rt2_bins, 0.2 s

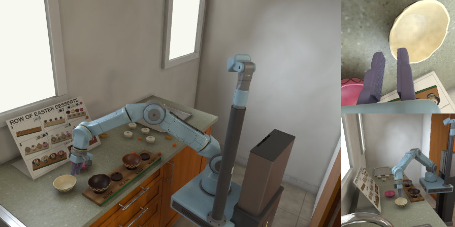R 520 518 68, -4 38 -92, -10 92 38, 18. Base. Camera -422 1034 884, 56 -71 -43, -76 -64 7

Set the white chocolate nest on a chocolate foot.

0 130 131 116 128 128 128 191 128 128 128
